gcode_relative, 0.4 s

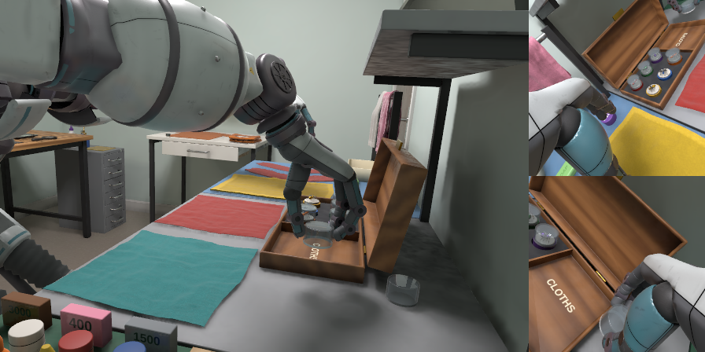R 724 -242 880, 0 0 -100, 98 21 0, 42, tips 21 27 153, 30 88 155, 6 90 154. L 678 375 968, 0 0 -100, -77 64 0, 119, tips 22 14 152, 30 -130 154, 6 -130 154. Camera 648 -844 1096, -3 98 -22, 100 5 6

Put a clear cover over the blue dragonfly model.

T1 G91 G1 X1.9 Y66.7 Z1.7 A0.2 B0.0 C7.4 S27.3
T2 G91 G1 X0.0 Y0.2 Z0.0
